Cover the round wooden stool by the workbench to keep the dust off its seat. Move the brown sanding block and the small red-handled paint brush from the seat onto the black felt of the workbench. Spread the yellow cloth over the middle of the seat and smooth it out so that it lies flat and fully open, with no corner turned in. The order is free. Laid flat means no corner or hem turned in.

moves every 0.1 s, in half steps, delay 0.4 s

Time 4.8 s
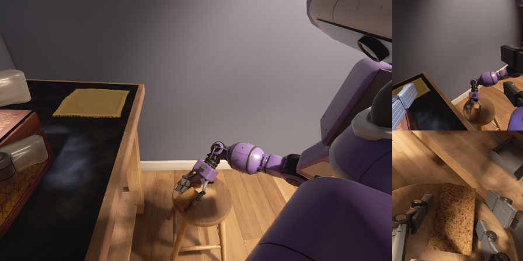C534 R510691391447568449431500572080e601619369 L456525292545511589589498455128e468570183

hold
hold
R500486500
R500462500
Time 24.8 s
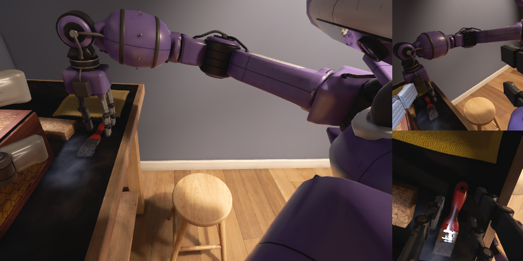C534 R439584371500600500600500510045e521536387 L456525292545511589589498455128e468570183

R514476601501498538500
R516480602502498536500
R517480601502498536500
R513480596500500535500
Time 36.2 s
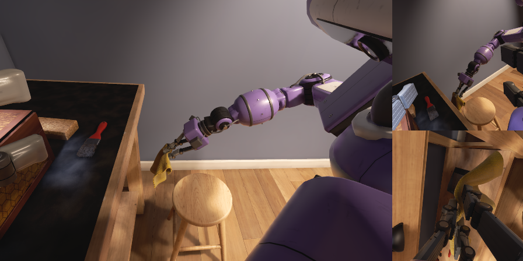C534 R486636399424564494564577505004e611564408 L456525292545511589589498455128e468569183

R510586499
R520582502
R531576502500500496500
R545560506501500494500
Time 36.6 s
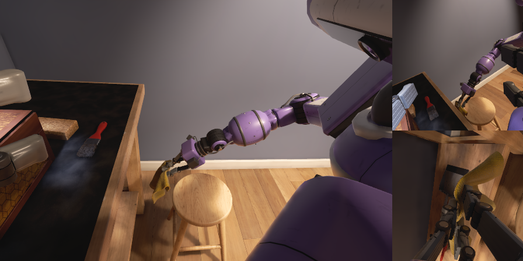C534 R485658396423564494564577505004e607579403 L456525292545511589589498455128e468569183

R557546506500500493500
R569540506501500491500
R570536507503500488500
R575526507501500482500e526478506
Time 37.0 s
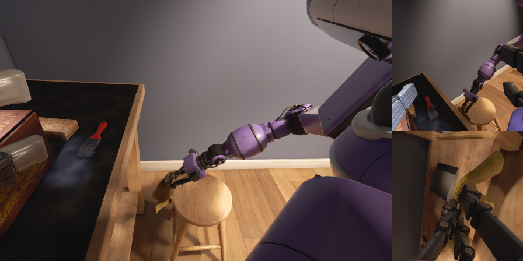C534 R490677396424565494565576505004e605587400 L456525292545511589589498455128e468570183

R577516508502500478500e524464514
R578508506502500473500e521460515
R579502505503500472500e519456516
R579498507501500470500e514454515
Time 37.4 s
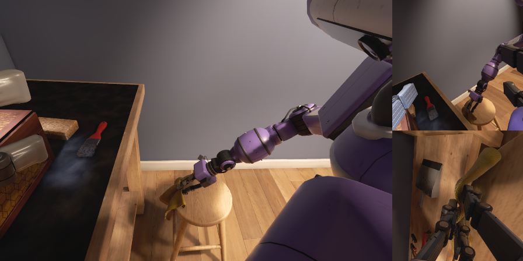C534 R504686397429570495570571505004e610586399 L456525292545511589589498455128e468570183

R579500507502500469500e510456515
R578502506502500469500
R576502505502500469500
R575504507501500466500
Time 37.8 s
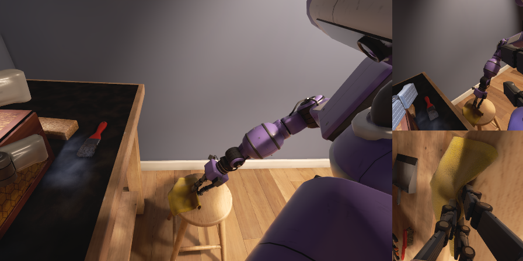C534 R521688399444583496582556506004e615577402 L456525292545511589589498455128e467570183

R570506507503500464500
R569508506503500464500
R564508505503500467500
R554512504503498472500e484502504
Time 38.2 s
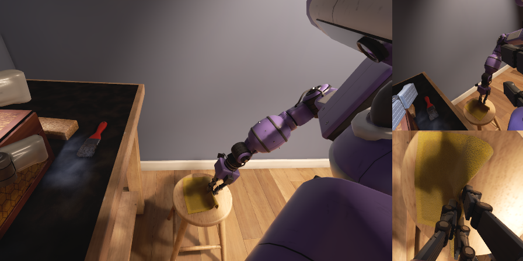C534 R539688400465593498593535507004e618569404 L456525292545511589589498455128e467570183

R536516503501498479500
R518522501500500488500
R506528501500500496521
R498520499
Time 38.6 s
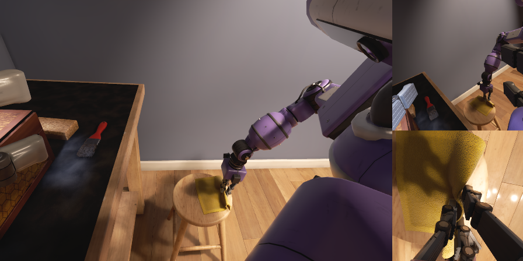C534 R554690401490599500599510507004e617566406 L456525292545511589589498455128e467570183

R491508499500500500540
R487502499500500500538
R485502498500500500540
R485504498500500500525
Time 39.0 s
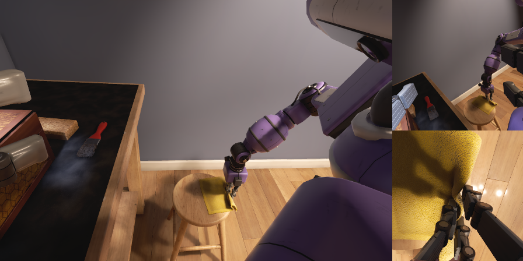C534 R559695401500600500600500508004e614569405 L456525292545511589589498455128e467570183

R487504499
hold
hold
hold
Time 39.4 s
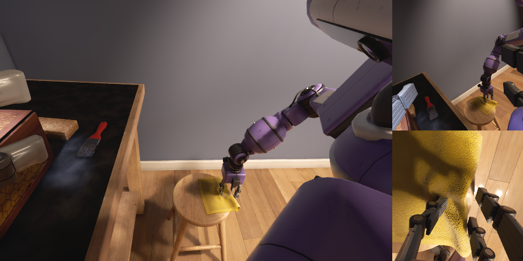C534 R558695401500600500600500507059e613570405 L456525292545511589589498455128e467570183

R500480500
R496458500500500504490
R484458500500500516490
R474470496495500527490
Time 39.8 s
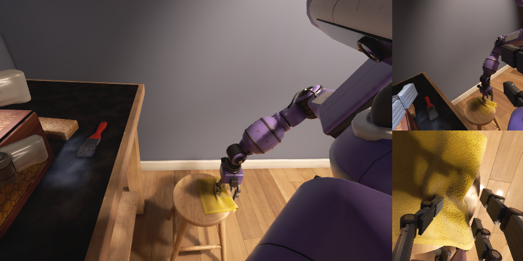C534 R556696401500600500600500508063e612571405 L456525292545511589589498455128e467570183

R467482497495498532500
R465492500496498535500
R466496499496498535460e516494496
R466496499497498536500e515500495
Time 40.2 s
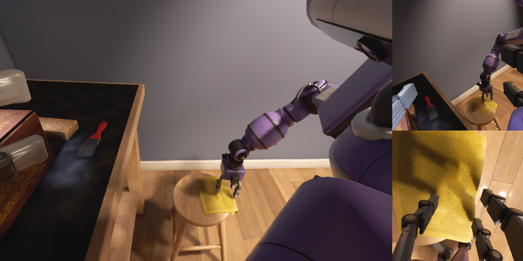C534 R554689401495600500600505507065e615566406 L456525292545511589589498455128e467570183

R466498499497498536500
R467498497495498536500
R469496498496498535500
R468496500496498535500
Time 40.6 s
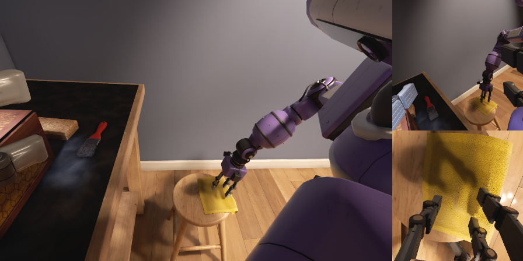C534 R547686401470595497595530508048e620563405 L456525292545511589589498455128e467570183

R468498500496498535500
R468500500497500533500
R479522497497500524500
R489542498499500513500
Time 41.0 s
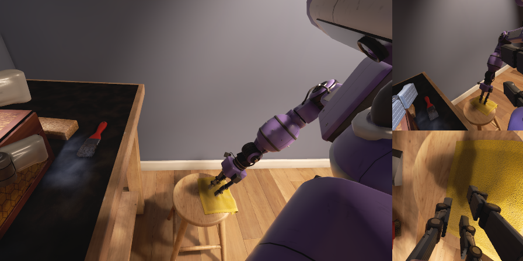C534 R539686400445584494583555509020e622566404 L456525292545511589589498455128e467570183

R493540500
R502530501
R523516504e509510493
R544508505
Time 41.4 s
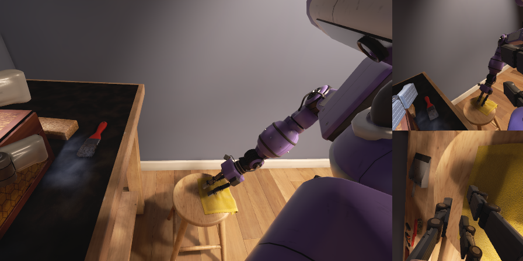C534 R533687400428569491568573508020e619572403 L456525292545511589589498455128e467570183

R562504509
R568502510
R562502509
R550502506
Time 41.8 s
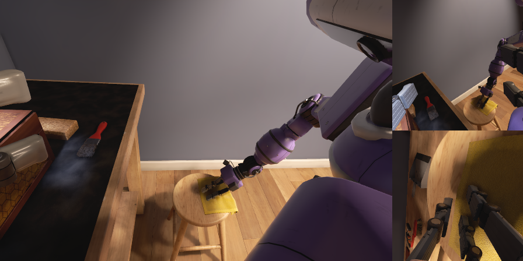C534 R534694400426567491566575508020e617577401 L456525292545511589589498455128e467570183

R530502504
R509502501
R481502496
R459500494
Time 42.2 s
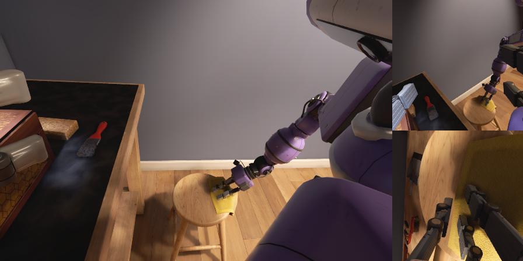C534 R547694402426567491566575508019e622574401 L456525292545511589589498455128e467570183

R442500491
R434502489
R428502488
R428502488
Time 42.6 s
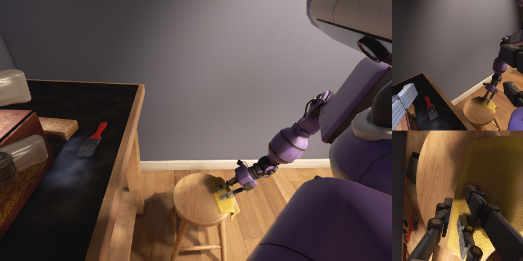C534 R549694402426567491566574508019e623574401 L456525292545511589589498455128e467570183

R430502489
R430502489
R430500489
R433500488
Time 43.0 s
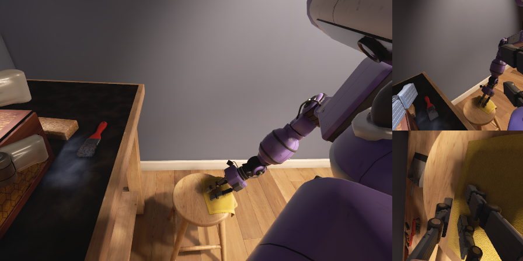C534 R536694400426567491566574508019e618577401 L456525292545511589589498455128e467570183

R442502491
R455502494
R474502496
hold
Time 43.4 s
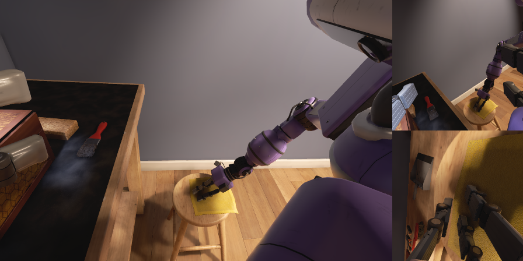C534 R520694398426567491566574508020e611582401 L456525292545511589589498455128e467570183

hold
hold
R500484500
R502464501500500500540
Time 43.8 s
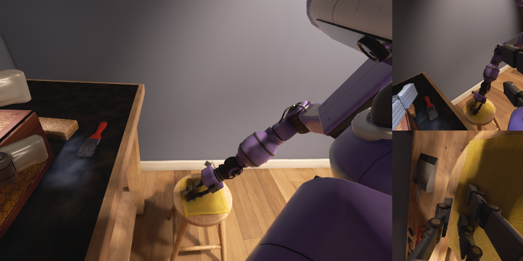C534 R510694397426567491567574508019e606585401 L456525292545511589589498455128e467570183

R512450503500500500540
R526442504500500500540
R541436506500500500540
R556434508499500502540
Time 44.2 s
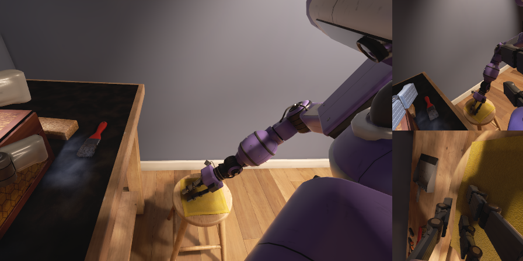C534 R510691397426567491567574508020e607584401 L456525292545511589589498455128e467570183

R565434508499498502540e554426507
R568434507499498502540e551420504
R568434507499500502540e539412505
R565434508500500500540e530404504
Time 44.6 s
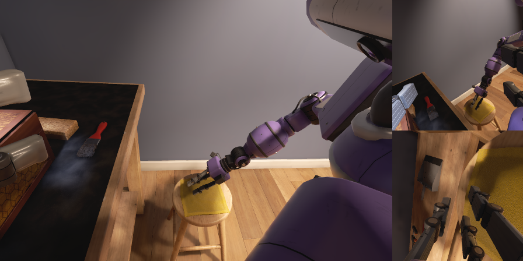C534 R517678398427567492567574508032e617575402 L456525292545511589589498455128e467570183

R565434508500500500540e523408500
R561438506499500502540
R548450505499500502540
R533466503500498500523
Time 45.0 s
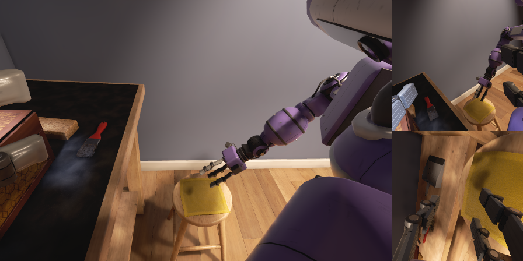C534 R532663399426567492567574508063e628558403 L456525292545511589589498455128e467570183

R517484503
R504496500499500502500
hold
hold
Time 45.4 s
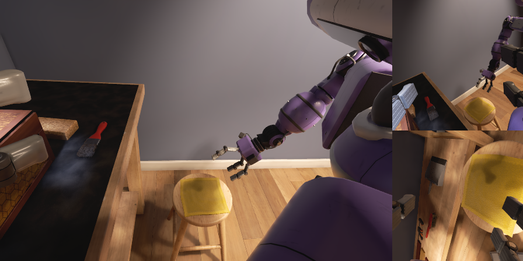C534 R544651401426567492567574508128e632538403 L456525292545511589589498455128e468570183

hold
hold
hold
hold
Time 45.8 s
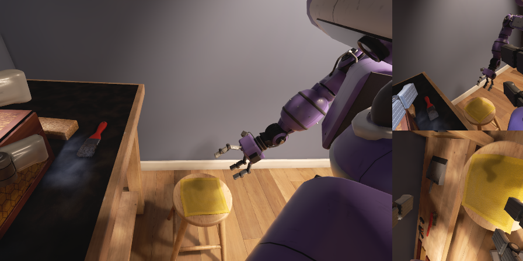C534 R545650401426567491566574508128e632535402 L456525292545511589589498455128e467570183

hold
hold
hold
hold
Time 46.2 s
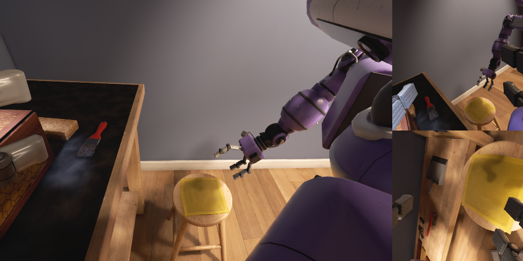C534 R545650401426567491566574508128e632535402 L456525292545511589589498455128e468570183

hold
hold
hold
hold
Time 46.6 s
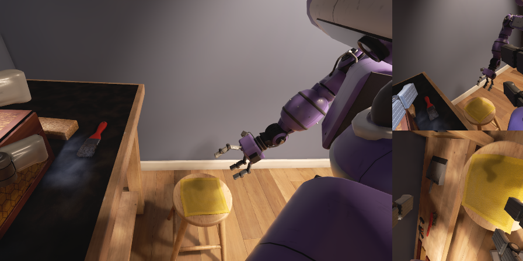C534 R545650401426567491566574508128e632535402 L456525292545511589589498455128e468570183

done
